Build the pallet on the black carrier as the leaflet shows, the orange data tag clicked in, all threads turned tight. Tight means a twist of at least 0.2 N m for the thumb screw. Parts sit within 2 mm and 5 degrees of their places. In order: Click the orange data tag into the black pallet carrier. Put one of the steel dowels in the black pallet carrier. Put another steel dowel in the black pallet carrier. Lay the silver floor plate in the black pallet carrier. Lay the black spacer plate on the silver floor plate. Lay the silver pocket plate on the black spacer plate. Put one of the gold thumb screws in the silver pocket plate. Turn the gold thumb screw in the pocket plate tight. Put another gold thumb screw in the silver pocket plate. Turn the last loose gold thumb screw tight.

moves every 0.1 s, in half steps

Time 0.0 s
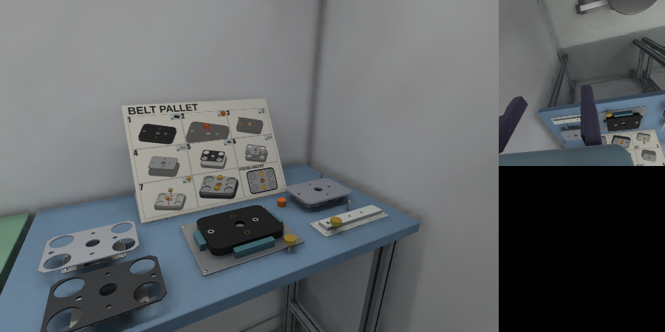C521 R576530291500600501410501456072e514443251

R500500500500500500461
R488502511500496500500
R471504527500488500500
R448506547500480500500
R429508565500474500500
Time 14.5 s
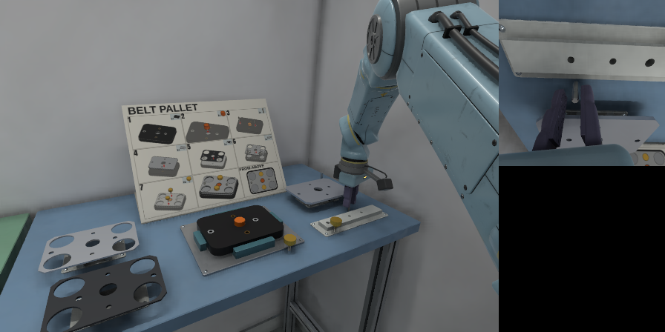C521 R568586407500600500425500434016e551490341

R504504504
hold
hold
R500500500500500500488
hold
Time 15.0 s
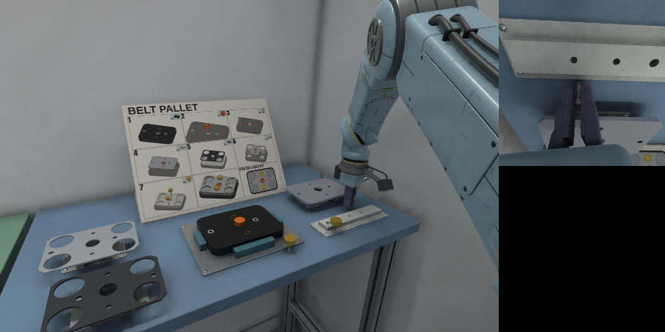C521 R568586408500600500425500434007e552491341

hold
hold
hold
hold
R493476496500494500500
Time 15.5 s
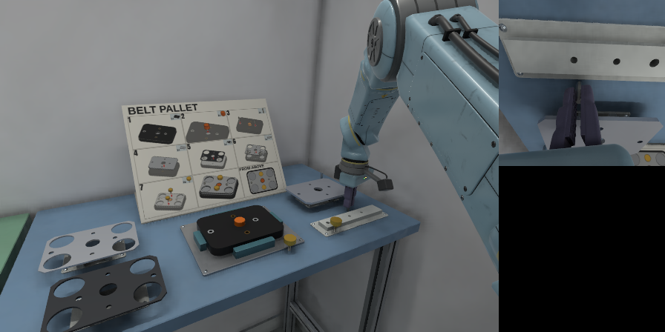C521 R568585408500600500426500433006e552491341

R480454490500486500500
R448446478500470500500
R417452467500450500500
R401462461500440500500e457448462
R398474458500438500500
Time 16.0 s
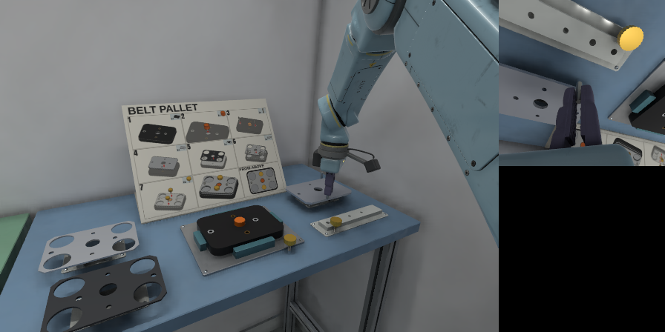C521 R549573400500600501458500409006e545478333

R394482457500434500500
R395486455500434500500
R395490455499436501500
R394494457499436501500
R397498457500436500500
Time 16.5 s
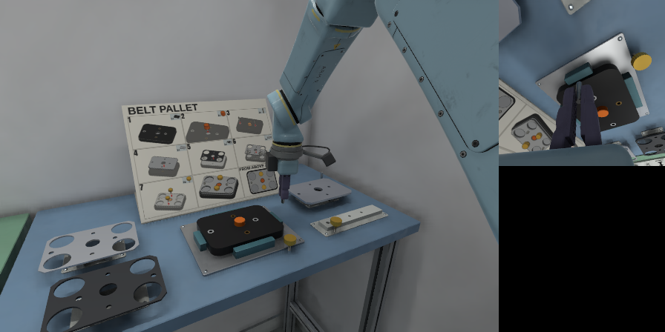C521 R519570388500600500520500402006e535470326

R395500455500436500500
R397504457500436500500
R397508457500436500500
R398512458500438500500
R408516462500444500500
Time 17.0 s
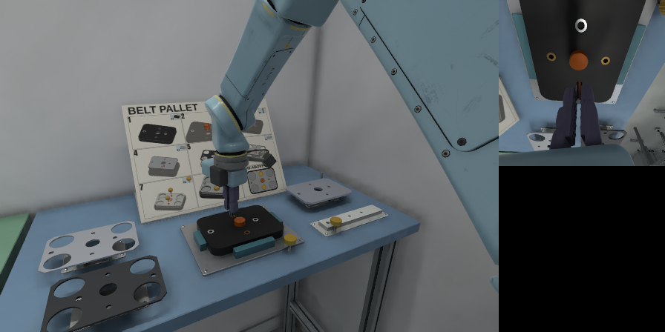C521 R491572376500600500573500432006e525470323

R432522472499458501500
R458522484500474503500
R481514494
R494504498500498500500
hold
hold
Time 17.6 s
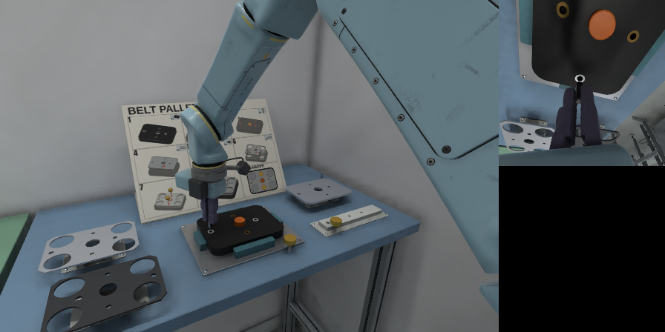C521 R483576373500600500583500445006e520473324

hold
R500500500
R500504500
R501510499
R501514499
R500516500
R500520500
